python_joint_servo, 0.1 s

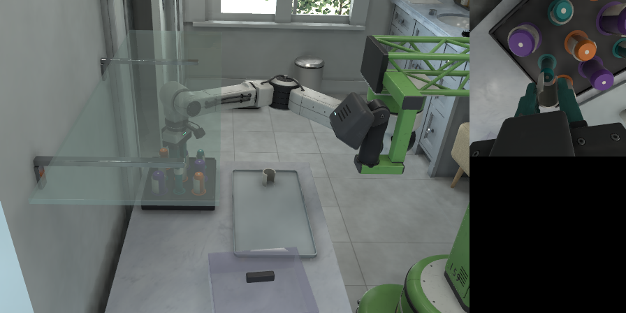R joints 55 89 -84 91 89 -96 61, 900 -172 152, 0 0 -100, -42 -91 0, 29. Torso joints 288. Base. Camera 770 1048 929, -3 -85 -53, -100 2 3
arm.servo_j([0.956, 1.551, -1.472, 1.582, 1.556, -1.668, 1.063])
arm.gripper.move(0.029)
torso.move(0.288)
base.move(0.000, 0.000, 0.000)

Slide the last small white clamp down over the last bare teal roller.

arm.servo_j([0.956, 1.515, -1.495, 1.584, 1.518, -1.644, 1.062])
arm.gripper.move(0.000)
